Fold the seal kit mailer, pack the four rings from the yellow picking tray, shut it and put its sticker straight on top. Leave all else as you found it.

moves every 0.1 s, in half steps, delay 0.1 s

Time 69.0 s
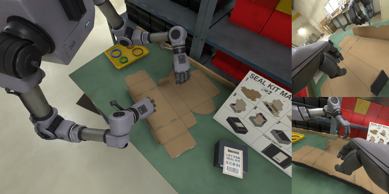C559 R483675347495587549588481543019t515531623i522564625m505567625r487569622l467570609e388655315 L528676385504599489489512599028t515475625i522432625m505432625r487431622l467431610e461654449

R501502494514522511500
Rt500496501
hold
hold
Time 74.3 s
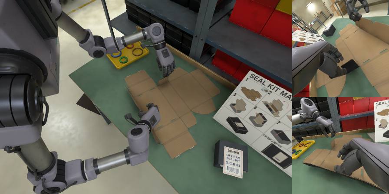C559 R485679342466570563586495551028t515525625i522568625m505569625r487569622l467570609e409646266 L511681402500600500454500589028t515475625i522432625m505432625r487431622l467431610e425644418

R489526496 L504526493
R481552492 L509552486
R483560492500502500500 L507558485
R493550496 L504548493
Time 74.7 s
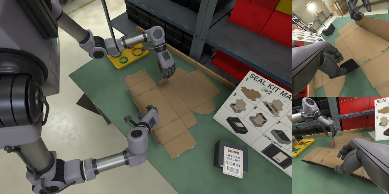C559 R483684342466571562586495551028t515525625i522568625m505569625r487569622l467570609e407646267 L512686401500600499454500589028t515475625i522432625m505432625r487431622l467431610e426644416

R498540500 L502538500
R500532500 L500530500
R500516500 L500516498
hold
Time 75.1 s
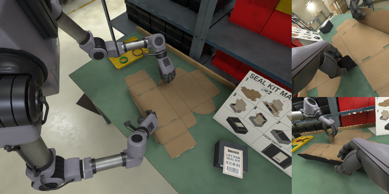C559 R482693341467570563586495551028t515525625i522568625m505569625r487569622l467570609e406646270 L512695400500600500454500589028t515475625i522432625m505432625r487431622l467431610e426644415

hold
Rt500503500i500499500m500499500r500498500l500498500 Lt500498500i500502500m500502500r500502500l501503500
Rt500506500i500496500m500496500r500495500l501495500 Lt500495500i500505500m500505500r500505500l501506500
Lt500495500i499505500m500505500
Rt500505500i500496500m500496500r500495500l501495500 Lt500495500i499505500m500505500r500505500l501507499
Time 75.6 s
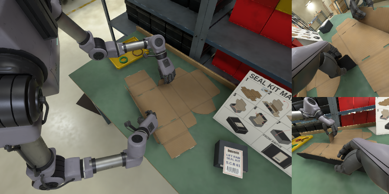C559 R482694341467571563586495550023t515529625i522566625m505567625r488566622l468567609e406646270 L512696400500600500454500589022t515472625i522435626m505435625r488434622l468435610e426645415

Rt500505500i500496500m500496500r500495500l501495500 Lt500495500i499506500m500505500r500505500l501507499
Rt500505500i500496500m500496500r500495500l501495500 Lt500495500i499506500m500505500r500505500l501506500
Rt500505500i500495500m500496500r500495500l501495500 Lt500495500i499506500m500505500r500505500l501504500
Rt500505500i500495500m500496500r500495500l501495500 Lt500495500i499506500m500506500r500505500l501504500
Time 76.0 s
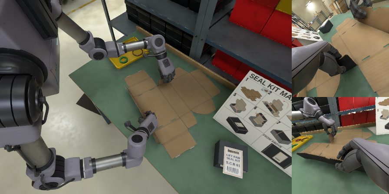C559 R482694341467571563586495550013t515534625i522562625m505562625r488560622l469561609e406646270 L512696400500600500454500589011t515467625i522441626m505440626r488440622l470442609e426645415

Rt500505500i500495500m500496500r500495500l501495500 Lt500495500i499506500m500506500r500505500l501505500
Rt500505500i500495500m500496500r500495500l501494500 Lt500495500i499506500m500506500r500505500
Rt500500499i500495500m500496500r500500499l501495500 Lt500495500r500505500
Rt500500499i500495500m500496500r500500499l500499500 Lt500493498i500504498m500501499r501507500l501504500
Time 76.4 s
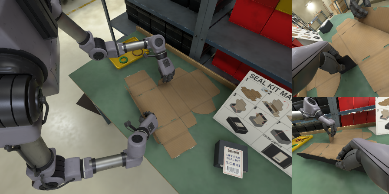C559 R482694341467571563586495551004t515538625i521555625m505557625r488556622l470555610e406646270 L512696400500600500454500589000t515462625i521447626m505447626r489446622l471447609e426645415

Rm500495500 Lt501487495i499507497m500502498r500503499l501504500
Rm500495500 Lt502481492i499509496m500503497r500504498
Rt501506499i500498499m500500499l500498499 Lr500505498
Rt502513496i500495498m500500499 Lt502481493i499510496m500505498r500504498
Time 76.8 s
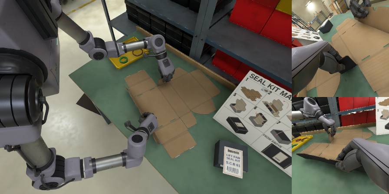C559 R482694341467571563586495551002t515535625i521551626m505553626r488556621l470555610e406646270 L512696400500600500454500589000t515461625i521448626m505447625r489447622l472451609e426645415

Rt502519493i499492497m500498498r500499500
Rt502518493i499492496 Lr500505498
Ri499491496m500495498r500498499 L500500500r500504498
hold
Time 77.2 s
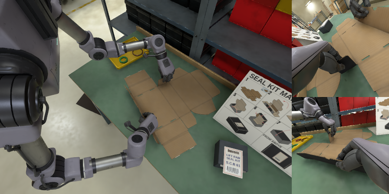C559 R482694341467571563586495551000t515539624i521551625m505554625r488556621l470555609e406646270 L512696400500600500454500589000t515461625i521448626m505448625r489447622l472451609e426645415

hold
R489500502500504500500m500496498r500499500 L496500499500504500500
R474500505500508500500 L492500498500508500500
R463500509500510500500 L486500497500510500500
R459500510500512500500 L484500497500512500500
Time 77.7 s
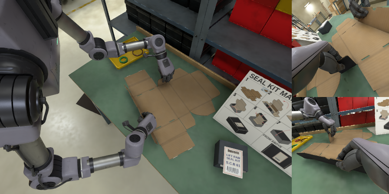C559 R480694342469571564587495548000t515539624i521551625m505554625r488556621l470554609e402645270 L511696400500600500457500590000t515461625i521448626m505448625r489447622l472451609e426645415

R455500511500514502500 L483500494500514500500
R455502511500514502500 L483500494500514500500
R457500511502514500500 L485500493500514500500
R457500511500514500500 L485500493500512500500
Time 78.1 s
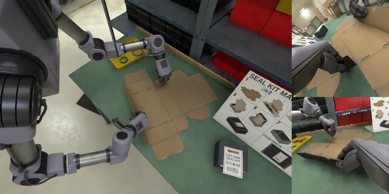C559 R471694344475571566592495539000t515539624i521551625m505554625r488556621l470554609e390642274 L508696399500600500466500594000t515461625i521448626m505448625r489448622l472451609e425645414

R463500510500512500500 L485500495500510502500
R472502508500508500500 L489500496500508502500
R485500505 L497500497500506500500t503481492
R494500501500502500500
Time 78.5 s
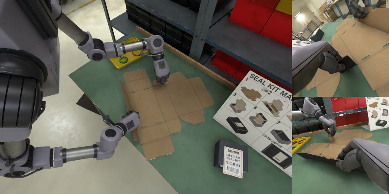C559 R463694346482571568595495531000t515539624i521551625m505554625r488556621l470554609e379636279 L505696397500600500475500597000t515461625i521448626m505448625r489447622l472451609e424645414

L500500500
hold
Rt502512496i499493497m500497499l500499500 Lt503486495i499507497m500503499r500503499
Rt501504499i500498499m500499500 Lt501495499i500502500m500501500r500501500
Rt500499500i500501500m500501500r500501500l500501500 Lt500501500i500499500m500499500r500499500
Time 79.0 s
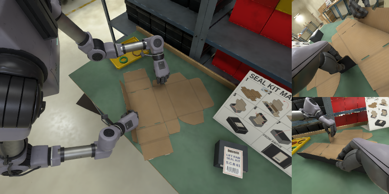C559 R463694346482571568595495530000t515538624i521552625m505554625r488556621l470554609e378636280 L505696397500600500476500597000t515461625i521448626m505447626r489447622l472451609e424645414

Ll500499500
Ri500501500m500501500r500502500l500502500 Li500497500r500499500l500498500
Rt500500499i500501500m500501500r500502500 Lt500500499i501494501m500498500r500498500
Rt500497500i500503500m500503500r500504500l499503500 Lt500501499i501491501m500496500r500496500l499496500
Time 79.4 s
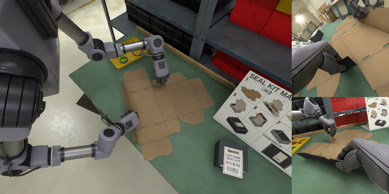C559 R463694346482571568595495530003t515537624i521553625m505555625r488557621l470556609e378636279 L505696397500600500475500597002t515464625i521448626m505446625r489446622l471450609e424645414

Rt500493500i501509500m500507500r499506500l499506500 Lt500506500i501488499m500493500r499492500l498492500
Rt500489500i501512500m500510500r499509500l499506500 Lt500510500i501488499m500490500r499492499l497487501
Rt500493500l499507500 Li501488499m500491500r499491500l497486500
Rr500504500l499507500 Lt500504500i501494499l498491500
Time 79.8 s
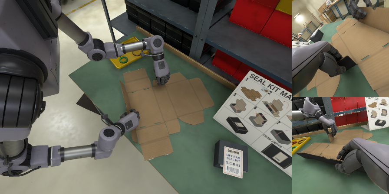C559 R463694346482571568595495530022t515527624i522564625m505564625r488566621l469562609e378636279 L505696397500600500475500597021t515472624i522436626m505437625r488437621l469438610e424645414

Ri500502500 Lm500497500l499495499
Rm500501500 Lr500498500
hold
R500494500 L500492500500498500500
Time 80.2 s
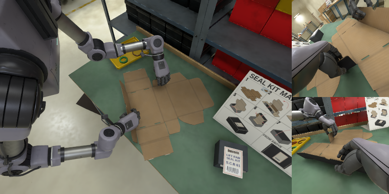C559 R463694346482571568595495530024t514527624i522566625m505566625r487567621l468567609e378636279 L505696397500600500475500597024t515473625i522434625m505434625r487433622l468433609e424645414

R500456500500496500500 L500454500500496500500
R502418500497492497500t501498500i500503500m500502500r500502500l500502500 L498418500498494500500t500502500i500498500m500498500r500499500l500498500
R512426501493486492500t501495500i501506500m500506500r500506500l499505500 L486414497497490497500t500505500i500495500m500495500r500495500l499495500
R520458502492478488500t500491500i501509500m500509500r499509500l498508500 L470434498497488497500t500508500i501492500m500492500r499492500l498492500
